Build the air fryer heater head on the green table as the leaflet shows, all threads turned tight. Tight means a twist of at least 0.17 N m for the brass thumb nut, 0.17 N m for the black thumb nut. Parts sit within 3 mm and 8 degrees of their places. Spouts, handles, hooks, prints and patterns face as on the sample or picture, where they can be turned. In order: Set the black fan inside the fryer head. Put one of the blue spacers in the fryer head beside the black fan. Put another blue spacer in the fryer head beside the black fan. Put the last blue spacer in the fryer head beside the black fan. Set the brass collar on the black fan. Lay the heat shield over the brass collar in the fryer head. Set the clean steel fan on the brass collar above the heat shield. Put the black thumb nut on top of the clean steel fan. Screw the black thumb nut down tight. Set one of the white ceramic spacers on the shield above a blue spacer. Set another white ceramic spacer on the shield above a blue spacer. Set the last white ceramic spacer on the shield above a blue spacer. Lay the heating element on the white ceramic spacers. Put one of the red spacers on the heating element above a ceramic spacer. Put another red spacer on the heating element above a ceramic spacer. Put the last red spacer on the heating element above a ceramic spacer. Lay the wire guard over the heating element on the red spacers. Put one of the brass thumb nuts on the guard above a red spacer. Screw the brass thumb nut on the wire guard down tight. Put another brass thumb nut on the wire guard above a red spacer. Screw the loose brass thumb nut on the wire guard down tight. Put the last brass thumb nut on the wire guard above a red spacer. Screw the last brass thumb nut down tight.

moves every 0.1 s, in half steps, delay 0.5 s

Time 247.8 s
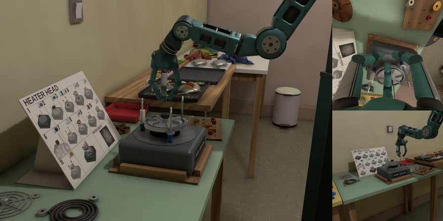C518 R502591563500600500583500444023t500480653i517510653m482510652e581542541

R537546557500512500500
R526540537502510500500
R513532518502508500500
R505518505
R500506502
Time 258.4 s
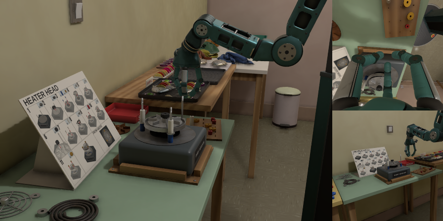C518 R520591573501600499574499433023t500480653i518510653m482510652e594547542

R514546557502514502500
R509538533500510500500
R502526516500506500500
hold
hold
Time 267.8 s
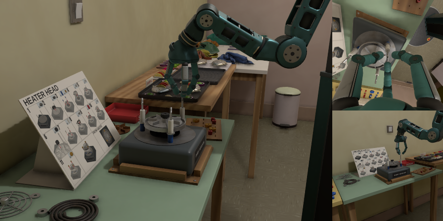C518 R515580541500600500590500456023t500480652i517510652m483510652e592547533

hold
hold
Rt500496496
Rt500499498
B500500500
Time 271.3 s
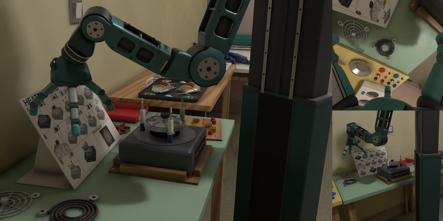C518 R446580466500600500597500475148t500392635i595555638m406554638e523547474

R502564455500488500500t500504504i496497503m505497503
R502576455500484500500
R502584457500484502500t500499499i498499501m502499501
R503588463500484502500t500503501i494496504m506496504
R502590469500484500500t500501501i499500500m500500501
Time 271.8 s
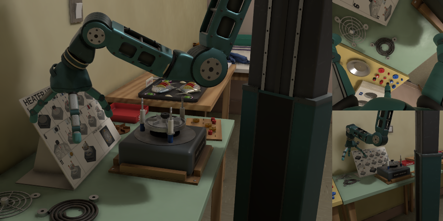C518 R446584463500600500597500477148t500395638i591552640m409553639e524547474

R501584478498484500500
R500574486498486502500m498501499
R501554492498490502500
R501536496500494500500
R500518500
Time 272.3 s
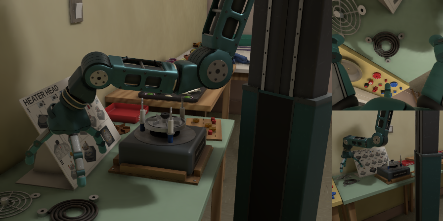C518 R447606452500600501600500492148t500399641i585549643m414549643e527548472

hold
hold
hold
R500514500
R500528500498500502500
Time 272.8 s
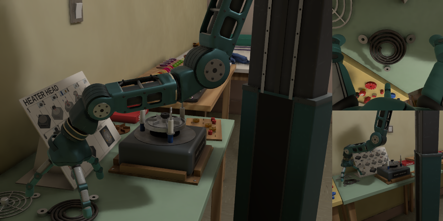C518 R447621449500600500600500501148t500399642i587550642m413550642e525547471

R498536500
R498536500
R500532498
R500524500500498500500
R502514500
R500504500500500500500
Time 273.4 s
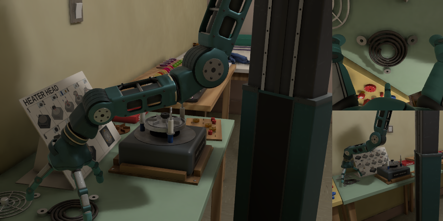C518 R447624449500600500600500501148t500399642i587550642m413550642e524547470

hold
hold
Rt500504503i499499501m503498502
Rt500507504i497498503m505497504
Rt500506504
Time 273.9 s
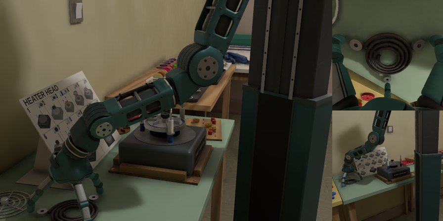C518 R447632449500600500600500502148t500399642i587550642m413550642e521545469

Rt500505503i497498503m504498503
Ri496498503m504498503
Rt500503502i496498503m504498503
Rt500498499i496498503m501499501
Ri499499501m499500500
Rt500503501i496498502m506497503
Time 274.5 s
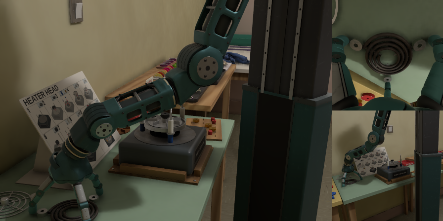C518 R447632449500600500600500502148t500404645i585549644m417548645e521545469

Rt500509503i490494504m512493505
R500500500t500512505i485491506m517490507
hold
R500496500
R500478500
R498454500
R498422500
R500400500
R502388500
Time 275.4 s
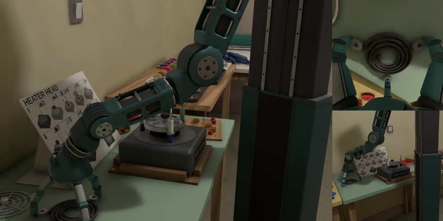C518 R447631449500600499600500502148t500407647i580546647m420546648e521545469

R502384500
R500386500
R498386500
R498392500
R500402500
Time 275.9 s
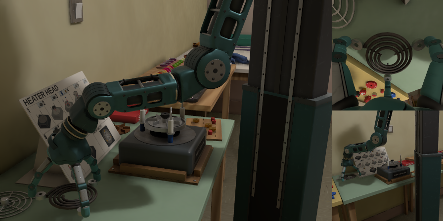C518 R446617449499600500600501502148t500407647i580546647m420546648e526547471

R500424500
R500446500
R500472500
hold
hold
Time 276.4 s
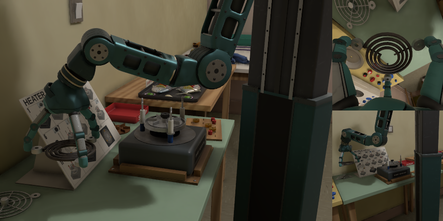C518 R447588449499600499600501502148t500407647i580546647m420546648e525547471

hold
R500498500 B494500496
Rt500509503i485491506m515492506 B483500489
B470500482
B458501477
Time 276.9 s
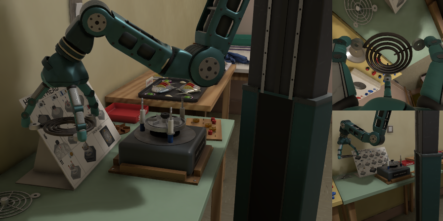C518 R447576449500600500600500502148t500407647i580546647m420546648e522546470

B449501471
R507494507 B441501466
B436502463
B434502459
B434502459
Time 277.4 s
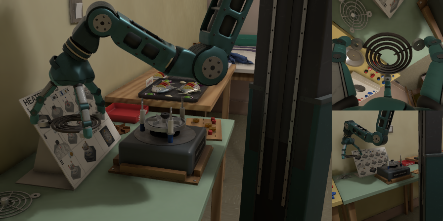C518 R451577459500600500600500498148t500407647i580546647m420546648e526546475

B437502461
B441502463
B449501468
Rm515493506 B458501475
Rm515493506 B470501481
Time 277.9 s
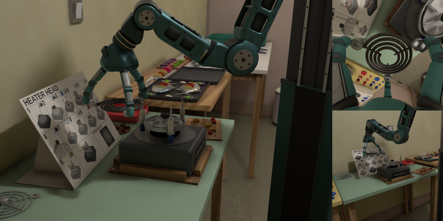C518 R474576495500600500599500484148t500407647i580546647m420546648e548546499

Rm515493506 B482500488
R493502495m515493506
Rm515493506
Rm515493506
Rm515493506
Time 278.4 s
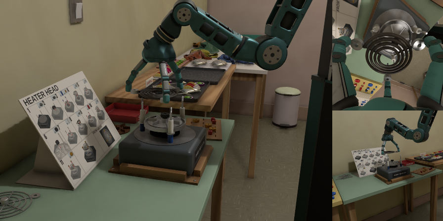C518 R497576523499600499596501472148t500407647i580546647m420546648e572546519

Rm515493506
Rm515493506
Rm515493506
Rt501508503m515493506
Ri484491507m515493506
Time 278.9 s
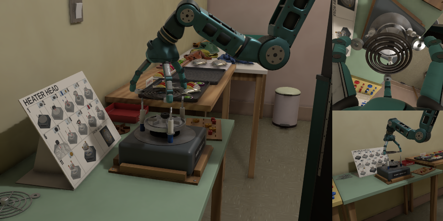C518 R498577525500600500596500472148t500407647i580546647m420546648e576546522

Rm515493506
Rm515493506
R502498500t501509503m515493506
R499502496t501509503m515493506
Rt501509504m515493506
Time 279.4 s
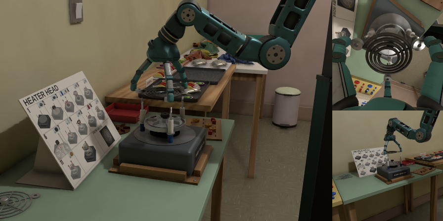C518 R499576526499600500596500471148t500407647i580546647m420546648e576546522

Rt501509504m516493506
Rt501509504m516493506
R500498500500502500500t501509503i485491506m516493506
Rt501509503m516493506
Rt501509503m516493506
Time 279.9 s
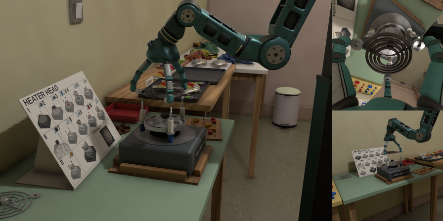C518 R499577525500600500596500471148t500407647i580546647m420546648e576546522

Rt501509503m516493506
R503500504t501509504m516493506
R507504509t501509504m516493506
R512506514t501509504m516493506
R514506516t501509503m516493506
R510508513t501509503m516493506
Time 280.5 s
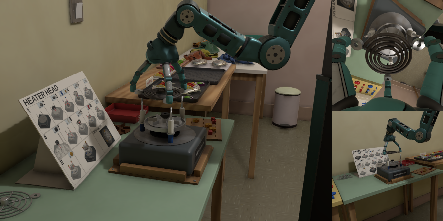C518 R498577525500600500596500470148t500407647i580546647m420546648e576546522

R505512505502498498500t501509503m516493506
R502514500t501509504m516493506
R500512498500500500500t501509504m516493506
R500510498t501509504m516493506
R500508500t501509503m516493506
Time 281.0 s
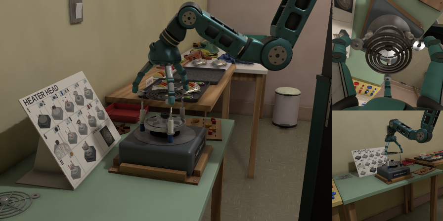C518 R500578527500600500596500470148t500407647i580546647m420546648e578546523

R500504500t501509503m516493506
Rt501509503m516493506
Rt501509503m516493506
Rt501509504m516493506
R502500500t501509504m516493506
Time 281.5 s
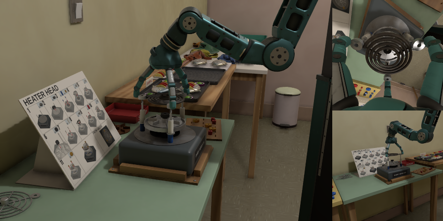C518 R501582528500600500596500471148t500407647i580546647m420546648e580547523

R502510500t501509504m516493506
R500524500t501509503m516493506
R500532500t501509503m516493506
R502530500t501509503m516493506
R502520500t501509504m516493506
Rt501509504m516493506
Rt501509504m516493506
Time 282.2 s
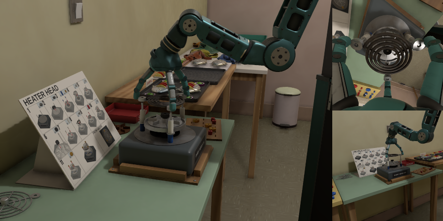C518 R501584528500600500596500471148t500407647i580546647m420546648e580547523

Rt501509503m516493506
R500500500t501508503i486492506m514494506
R500498500t500503502i494496503m506497503
Rt500499500i501500500m499500500
R500494500t500499499i501501499m499500499
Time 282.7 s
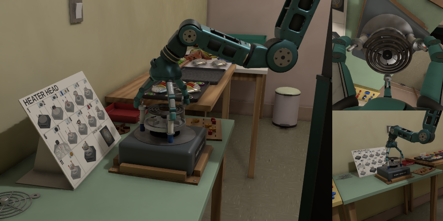C518 R501590528500600500596500471148t500407647i580546647m420546648e582548523

R500494500t500498499i502501499m499501499
R500482500t500497498i502501498m498501498
R500466500t500494495i505503495m494503495
R500456500t500495496i505503496
R500456500
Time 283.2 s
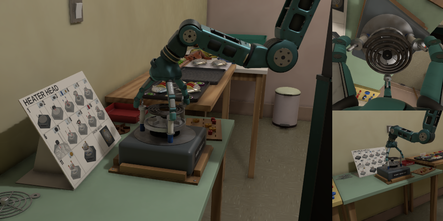C518 R501590528500600500596500471148t500406647i581547647m419547647e582548523

R500470500
hold
hold
R500500500
Rt500502501i499499501
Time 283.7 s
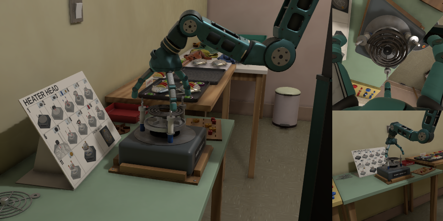C518 R501583528500600500596500471148t500400642i585549643m415549643e580547523

R503490508500504500500t500507505i494496505m505497504
R509476517500512500500t500512508i489494508m509495507
R520470538500520500500i489494508m509495508
R533474562500528500500t500509506i489494506m509495507
R544480580500532500500t500507504i490494504m510494505
R550486592500534500500t500507503i490494502m512493503
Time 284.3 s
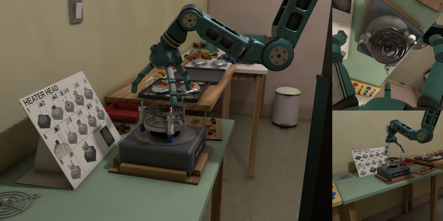C518 R501580528500600500596500471148t500400642i586550643m414550642e579547523

R550496596502536498500t500507501i490494500m511494501
R550510596502536498500t500507500i490494500m510494500
R550524594502536500500t500506500i490494500m510494500
R548536590500536500500t500508500i490494500m510494500
R547546586500536500500t500509500i490494500m510494500
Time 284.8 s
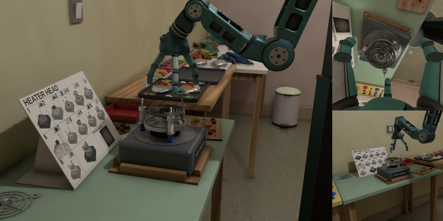C518 R509573543500600500587500450148t500415652i571541652m427542652e581547526

R545552584502536500500t500509500i490494500m510494500
R544556582502534500500t500509500i490494500m510494500
R542556583502534500500t500509500i490494500m510494500
R544556582502534500500t500509500i490494500m510494500
R544556582502534500500t500509500i490494500m510494500
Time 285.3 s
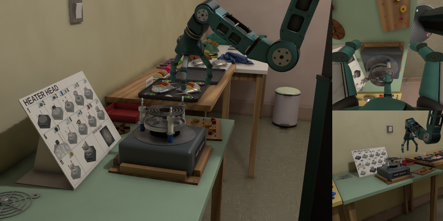C518 R522579567500600499565499424118t500427653i555532653m443533653e588549530

R542556583502534500500t500510500i490494500m510494500
R543554585502536500500t500510500i489494500m510494500
R544554582502536500500t500510500i489494500m511494500
R544554582502534500500t500512500i489494500m511494500
R539554575502532500500t500512500i489494500m511494500
